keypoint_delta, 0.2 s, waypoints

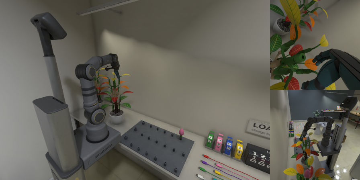R -148 275 1094, 29 96 6, -20 0 98, 56, tips 12 5 105, 20 73 106, 6 73 106. Base. Camera 715, -1 34 94, 100 2 0

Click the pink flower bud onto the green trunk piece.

R517455495494500490502500500t500500500i500500500m500500500 B500500500
